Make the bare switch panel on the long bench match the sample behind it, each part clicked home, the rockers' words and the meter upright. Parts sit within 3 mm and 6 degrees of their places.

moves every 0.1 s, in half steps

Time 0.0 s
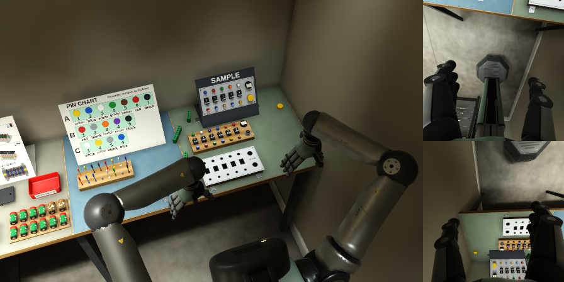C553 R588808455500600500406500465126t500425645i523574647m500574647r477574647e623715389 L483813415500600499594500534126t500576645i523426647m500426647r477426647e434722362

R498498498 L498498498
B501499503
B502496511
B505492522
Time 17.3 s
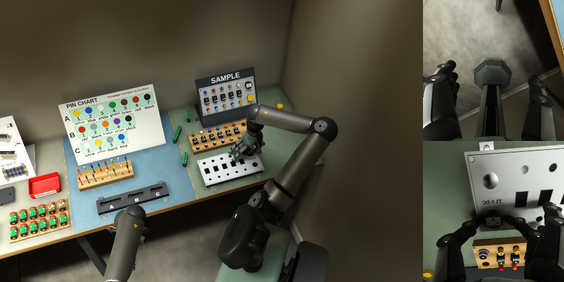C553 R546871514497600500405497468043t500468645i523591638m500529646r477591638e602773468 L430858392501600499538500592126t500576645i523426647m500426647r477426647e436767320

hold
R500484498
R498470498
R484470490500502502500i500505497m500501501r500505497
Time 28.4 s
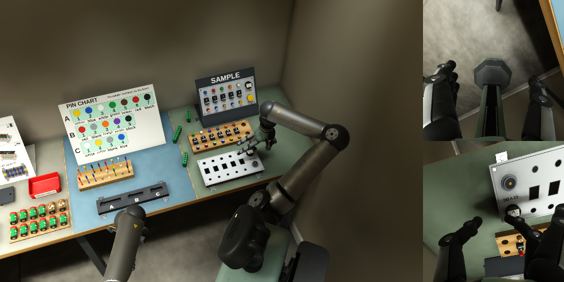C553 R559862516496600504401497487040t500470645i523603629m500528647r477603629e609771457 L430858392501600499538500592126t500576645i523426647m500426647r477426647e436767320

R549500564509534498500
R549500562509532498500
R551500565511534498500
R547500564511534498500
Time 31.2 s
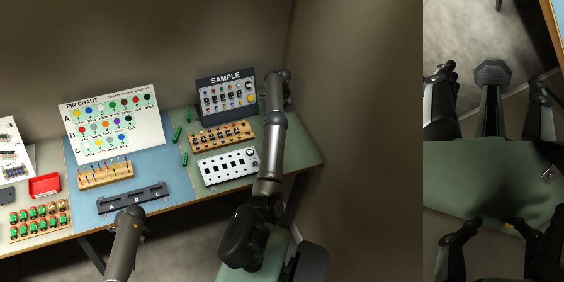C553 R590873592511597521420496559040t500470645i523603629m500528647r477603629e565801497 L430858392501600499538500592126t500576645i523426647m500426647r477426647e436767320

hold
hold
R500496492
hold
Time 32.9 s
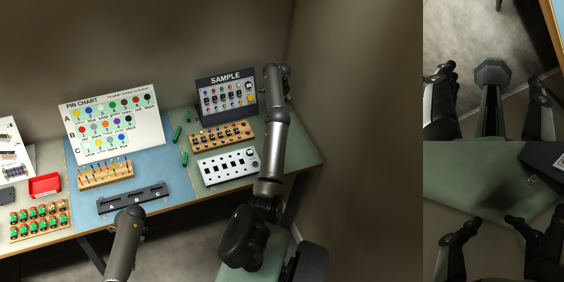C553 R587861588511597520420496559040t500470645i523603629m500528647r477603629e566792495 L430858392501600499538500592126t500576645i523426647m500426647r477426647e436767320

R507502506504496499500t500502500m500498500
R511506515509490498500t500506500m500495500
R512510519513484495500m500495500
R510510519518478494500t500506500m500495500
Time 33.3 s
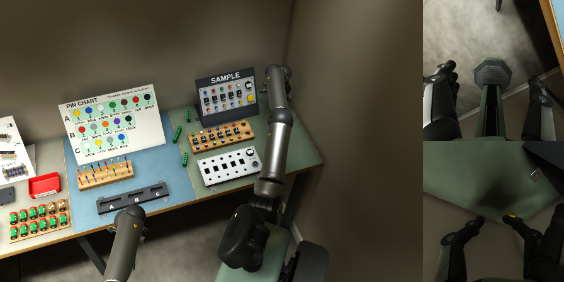C553 R589863592511595528414495552031t500475645i523603629m500524647r477603629e569793494 L430858392501600499538500592126t500576645i523426647m500426647r477426647e436767320

R507508516520476492500t500506500m500495500
R504506517522474493500t500506500m500495500e563492477
R500508518522474493500t500506500m500495500e557492476
R498510518522474493500t500506500m500495500
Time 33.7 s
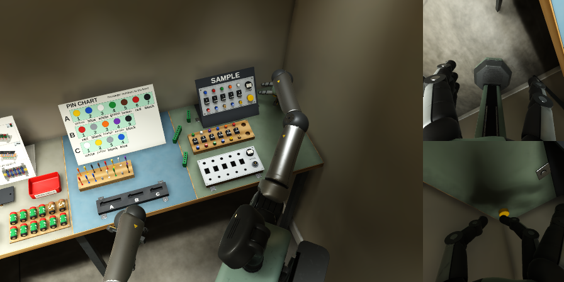C553 R589865597509589545406493533019t500481645i523603629m500518647r477603629e583791489 L430858392501600499538500592126t500576645i523426647m500426647r477426647e436767320

R496512520522474493500t500506500m500495500
R498512520522474493500t500506500m500495500
R495512521524472493500t500506500m500494500
R495510521524472493500t500506500m500494500
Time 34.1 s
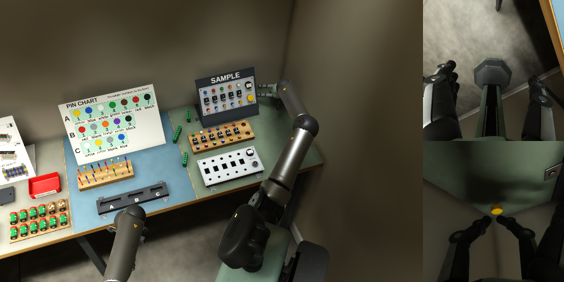C553 R587868602503580560401494512006t500488645i523603629m500512647r477603629e592791485 L430858392501600499538500592126t500576645i523426647m500426647r477426647e436767320

R494510519517478496500t500506500m500494500
R494508519511488498500t500506500m500494500
R495506513507494497500t500502499m500498499
R497502503502498498500t500506497i500498502m500491496r500498502
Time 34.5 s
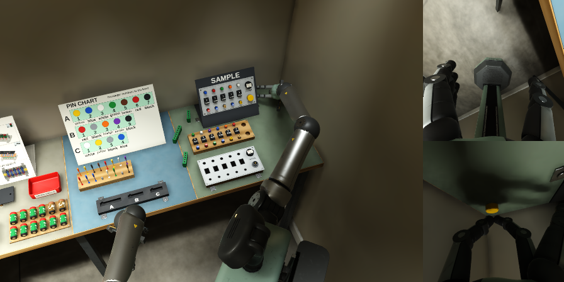C553 R586871606499575566400496503000t500492645i523603629m500508647r477603629e593794485 L430858392501600499538500592126t500576645i523426647m500426647r477426647e436767320

Rt500511495i500495504m500483492r500495504
Ri500494505r500494505
Rt500504499i500494505m500495498r500494505
Rt500502499i500494505m500496498r500494505
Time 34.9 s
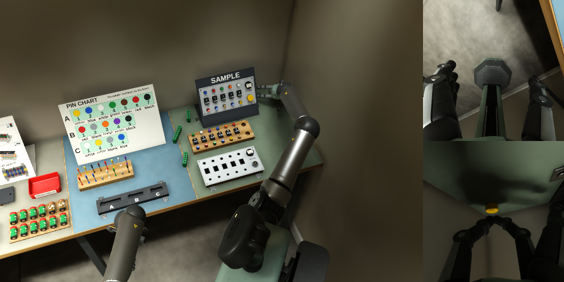C553 R586870606499575566400496503000t500493645i523596634m500506647r477596634e593794485 L430858392501600499538500592126t500576645i523426647m500426647r477426647e436767320

R502498500i500494505r500494505
Ri500498501r500498501
R500496500i500501499r500501499
R500496498m500496498
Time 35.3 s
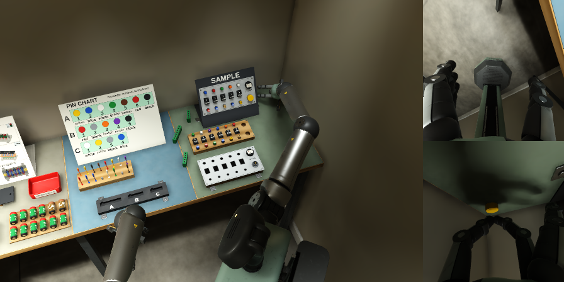C553 R586870607499575566400496503000t500493645i523593637m500507646r477593637e593794485 L430858392501600499538500592126t500576645i523426647m500426647r477426647e436767320

Ri500499500r500499500
Rt500502498
R500498500i500497502r500497502
R498502510500502502500t500502499
R494510519
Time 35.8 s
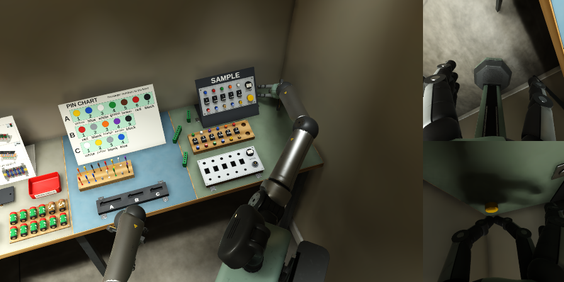C553 R586871608499575566400496503000t500492644i523591638m500507646r477591638e592796486 L430858392501600499538500592126t500576645i523426647m500426647r477426647e436767320

R491518523500504502500
R493524523
R497522512502502500500
R502516502
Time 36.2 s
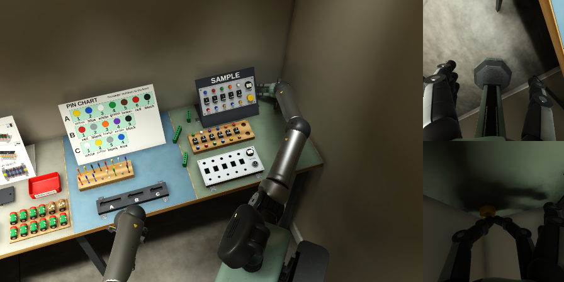C553 R584875613500575566400495505000t500493644i523591638m500507646r477591638e587802490 L430858392501600499538500592126t500576645i523426647m500426647r477426647e436767320

Rt500504498i500501499m500492496r500501499
R499510496t500509495i500499501m500483491r500499501
Rt500512493i500495503m500478487r500495503
Ri500493504m500479488r500493504
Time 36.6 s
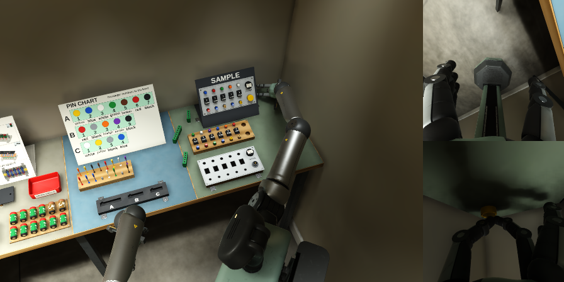C553 R585875613500575567400495506000t500495643i523590639m500506646r477590639e587802491 L430858392501600500538500592126t500576645i523426647m500426647r477426647e436767320

R497508493t500507496i500493504m500485492r500493504
R499506487t500500499i500493504m500495498r500493504
R503504476t500497501i500494503m500499500r500494503
R508504465t500500499i500501499m500495497r500501499
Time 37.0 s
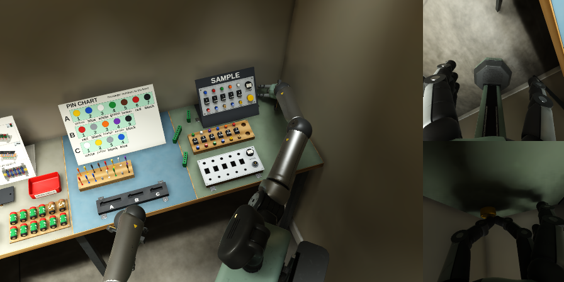C553 R585875611500575566400495505000t500493642i523581644m500507646r477581644e589801489 L430858392501600499538500592126t500576645i523426647m500426647r477426647e436767320

R512504458t500506496i500504498m500486492r500504498
R513504454t500511494i500502499m500480489r500502499
R513502454t500510494i500498501m500482489r500498501
R511496453t500503498i500493503m500492496r500493503
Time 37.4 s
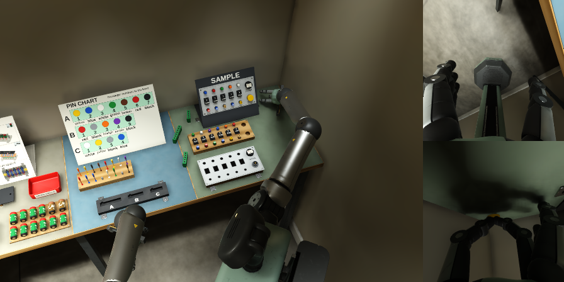C553 R587877602500575566400495505000t500493642i523583643m500505644r477583643e596794483 L430858392501600499538500592126t500576645i523426647m500426647r477426647e436767320

R509496453t500489502i500520486m500509503r500520486
R508496455t500492502m500506503
R507498461t500492502
R505498470m500501501
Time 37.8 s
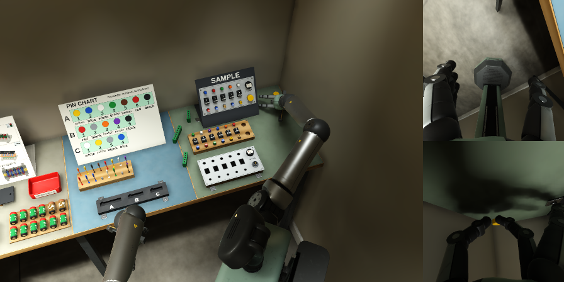C553 R589876593500575566400495505007t500486643i523600631m500511647r477600631e601788478 L430858392501600499538500592126t500576645i523426647m500426647r477426647e436767320

R503498478m500498500
R501492488t500499501m500497500
R503484495t500495501m500496500
R502478498t500499500m500496498
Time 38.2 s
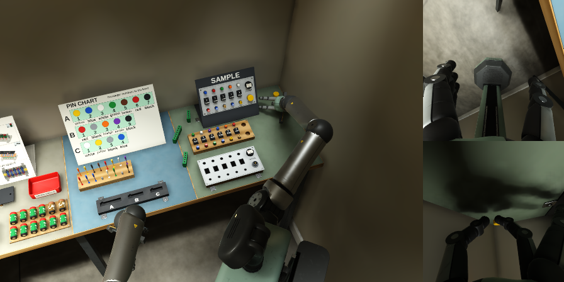C553 R589875591499575566400495505008t500483644i523602629m500509647r477602629e602786476 L430858392501600499538500592126t500576645i523426647m500426647r477426647e436767320

R500478498t500507497i500496504m500487493r500496504
R500484498t500514494i500494505m500480488r500494505
Rt500514494i500494505m500482489r500494505
R500498498t500507497i500494505m500491495r500494505
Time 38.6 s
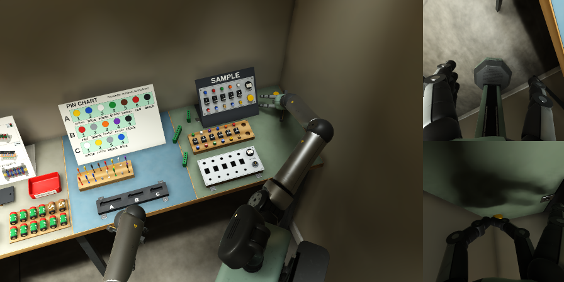C553 R589872591499575566400495505000t500487642i523597634m500500642r477597634e602785475 L430858392501600499538500592126t500576645i523426647m500426647r477426647e436767320

Rt500500501i500494505m500501501r500494505
Rt500496501i500493505m500506503r500493505
Ri500497502r500497502
Rt500498500i500501499m500502501r500501499
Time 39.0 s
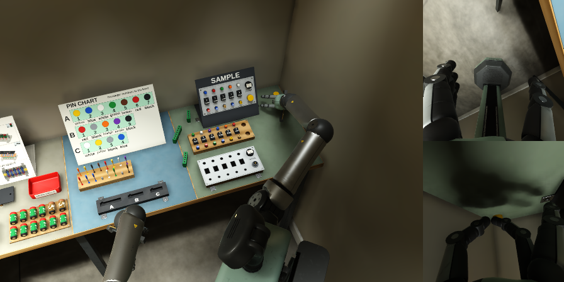C553 R589872591499575566400495505002t500485643i523591639m500504644r477591639e602785475 L430858392501600499538500592126t500576645i523426647m500426647r477426647e436767320

Rt500506498i500501499m500491496r500501499
Rt500512495i500498501m500483490r500498501
Rt500512495i500495503m500484490r500495503
Rt500506498i500493504m500493496r500493504
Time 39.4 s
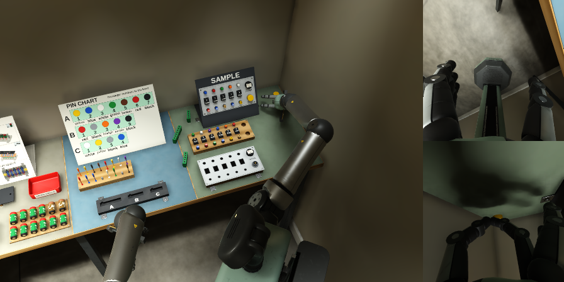C553 R589872591499575566400495505000t500487642i523590639m500500642r477590639e602785475 L430858392501600499538500592126t500576645i523426647m500426647r477426647e436767320

Rt500499501i500493504m500502502r500493504
Rt500496502i500494503m500505503r500494503
Rt500497501i500498501r500498501
Rt500499500i500504498m500501500r500504498
